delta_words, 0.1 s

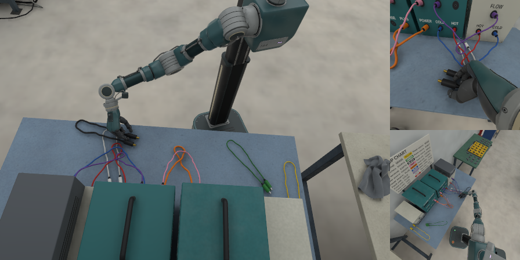R -231 1086 569, 52 84 -13, -23 -1 -97, 16, tips 15 25 125, 15 68 125, 6 43 74, -10 40 66, -22 39 60. Base. Camera 1108, 7 87 49, 100 -8 0

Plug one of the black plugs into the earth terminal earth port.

R down 1 near 1 tipaway 0t500500500i500501500m500500500r500500499l500500500
